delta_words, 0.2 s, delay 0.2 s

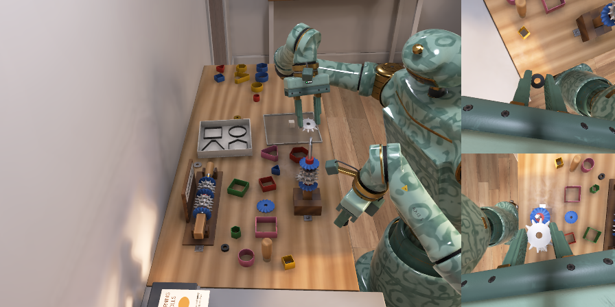R 171 643 962, 6 92 -38, -99 0 -15, 37. L 215 732 687, -25 94 23, 64 -1 77, 21. Base. Camera 937, -4 61 79, 100 6 0

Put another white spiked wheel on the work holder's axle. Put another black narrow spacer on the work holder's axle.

R right 4 down 5 near 31 tipaway 0 close 5 L left 1 close 21 B500500500
